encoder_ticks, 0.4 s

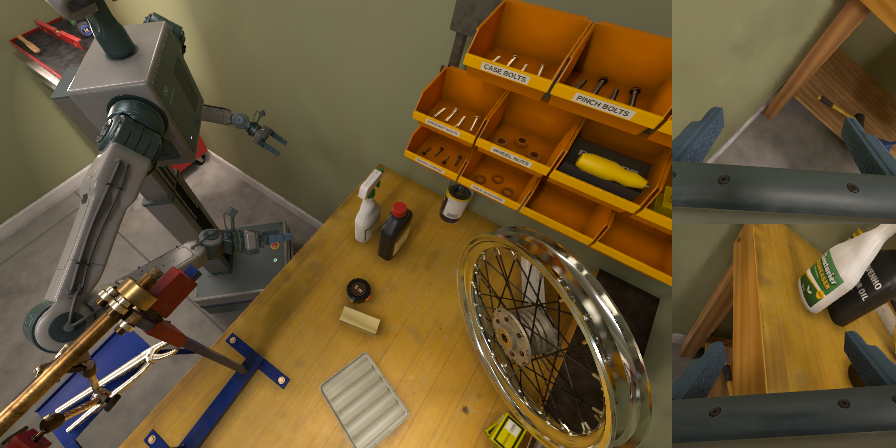R joints -57 69 138 -51 -32 51, 357 -336 989, 89 24 -40, 46 -57 68, 110. L joints -39 20 115 60 -24 -27, 335 252 795, 75 -40 -53, -23 -90 36, 110. Torso joints 833. Camera 515 -863 1852, 2 53 -85, 99 -12 -6
1399,2832,3620,1469,1689,2631,110,1600,2277,3353,2735,1775,1739,110,833

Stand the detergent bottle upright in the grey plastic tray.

1522,2711,3602,1734,1768,2378,88,1600,2277,3352,2735,1775,1738,110,833
